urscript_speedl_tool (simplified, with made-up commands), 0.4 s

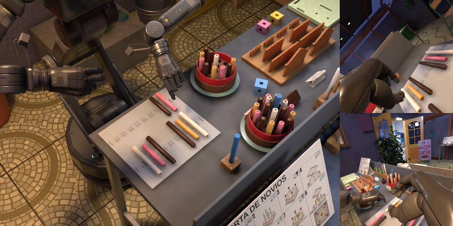R -215 776 747, 47 61 64, 88 -28 -37, 24, tips 15 27 124, 23 66 126, 7 66 125, -10 40 66, -21 39 60. L 4 1001 865, 29 88 -38, -20 44 87, 11, tips 16 -29 124, 15 -65 126, 6 -43 74, -10 -40 66, -21 -39 59. Base. Camera 1932, 0 79 62, 100 0 0

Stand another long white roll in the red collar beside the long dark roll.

right: speedl(in_tool([0.000, 0.000, 0.000, 0.00, 0.00, 0.00]), a=5)
right: rq_move(192)
right: set_thumb([0.000, 0.000, 0.000])
right: set_index([0.000, 0.000, 0.000])
right: set_middle([0.000, 0.000, 0.000])
right: set_ring([0.000, 0.000, 0.000])
right: set_little([0.000, 0.000, 0.000])
left: speedl(in_tool([0.161, -0.079, 0.077, 0.09, -0.37, 0.98]), a=5)
left: rq_move(225)
left: set_thumb([0.000, 0.000, 0.000])
left: set_index([0.000, 0.000, 0.000])
left: set_middle([0.000, 0.000, 0.000])
left: set_ring([0.000, 0.000, 0.000])
left: set_little([0.000, 0.000, 0.000])
set_base([0.000, 0.000, 0.000])
